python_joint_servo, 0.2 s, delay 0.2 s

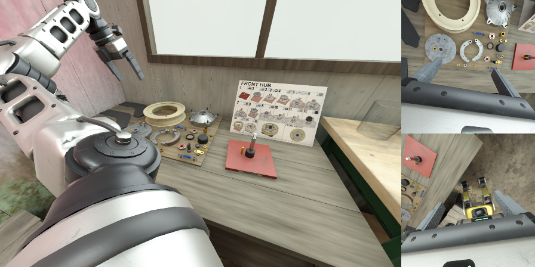R joints 163 -9 -133 53 -7 109 -135, 340 25 488, 0 0 -100, 0 -100 0, 110. L joints 67 123 -43 67 103 -103 -10, 128 705 333, 33 9 -94, 57 -81 12, 110. Torso joints 358. Base. Head 60 35. Camera 85 76 449, 42 71 -57, 86 -51 0
right.servo_j([2.839, -0.154, -2.321, 0.926, -0.124, 1.894, -2.356])
right.gripper.move(0.110)
left.servo_j([1.163, 2.148, -0.744, 1.162, 1.799, -1.794, -0.180])
left.gripper.move(0.110)
torso.move(0.358)
base.move(0.000, 0.000, 0.000)
head.move(1.040, 0.602)

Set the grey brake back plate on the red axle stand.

right.servo_j([2.840, -0.153, -2.321, 0.929, -0.124, 1.892, -2.356])
left.servo_j([1.460, 2.040, -1.060, 1.008, 1.543, -1.737, -0.288])
head.move(1.038, 0.601)
